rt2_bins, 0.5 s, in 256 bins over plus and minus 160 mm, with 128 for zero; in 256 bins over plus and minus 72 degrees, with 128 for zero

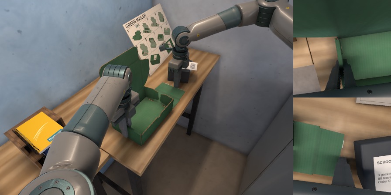R 633 -350 12, 0 -1 -100, 2 -100 1, 0. L 657 28 28, 1 0 -100, -4 -100 0, 9. Base. Camera 353 309 574, 43 -60 -67, -83 -56 -3

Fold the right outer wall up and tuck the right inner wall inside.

0 125 140 163 152 104 117 255 128 128 128 128 128 128 243 128 128 128
